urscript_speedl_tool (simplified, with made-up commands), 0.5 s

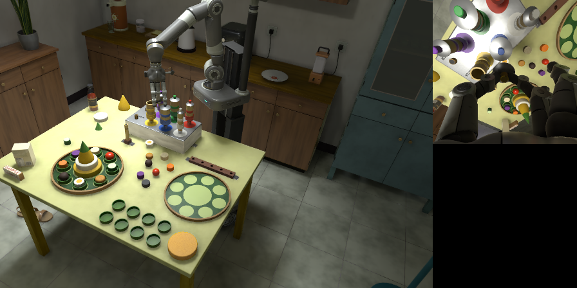R -268 948 1677, 2 100 -7, 28 -7 -96, 12, tips 0 -20 176, 30 94 176, 0 15 178, -30 95 176. Base. Camera 2133, 5 60 80, 100 -8 0

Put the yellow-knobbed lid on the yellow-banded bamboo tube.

speedl(in_tool([-0.064, -0.143, 0.043, 0.00, 0.00, -0.01]), a=5)
rq_move(255)
set_thumb([0.000, 0.000, 0.000])
set_index([0.000, 0.000, 0.000])
set_middle([0.000, 0.000, 0.000])
set_ring([0.000, 0.000, 0.000])
set_base([0.000, 0.000, 0.000])
